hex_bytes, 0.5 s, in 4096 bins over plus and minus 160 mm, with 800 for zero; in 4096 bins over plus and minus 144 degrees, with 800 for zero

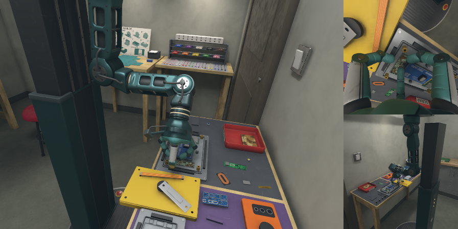R 37 432 479, 0 100 0, 20 0 98, 31, tips 0 -24 137, 20 12 137, -20 12 137. Base. Camera 1305, 3 48 88, 100 -6 0

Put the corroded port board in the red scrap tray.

806800898800800800DAF8008107F17D87F37F28287F37F2800800800
